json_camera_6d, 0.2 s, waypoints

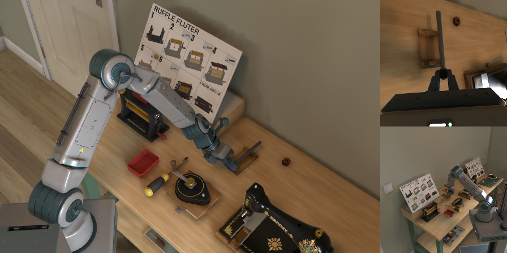R 138 135 1534, 55 60 58, 61 19 -77, 17. Base. Camera 1305, 0 -66 -75
{"arm": {"position": [0.138, 0.135, 1.534], "rotation": [0.572, -0.778, 0.260, 0.605, 0.186, -0.774], "gripper": 0.017}, "base": [0.000, 0.000, 0.000]}

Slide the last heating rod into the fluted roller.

{"arm": {"position": [0.112, 0.099, 1.519], "rotation": [0.610, -0.773, 0.175, 0.556, 0.261, -0.789], "gripper": 0.000}, "base": [0.000, 0.000, 0.000]}
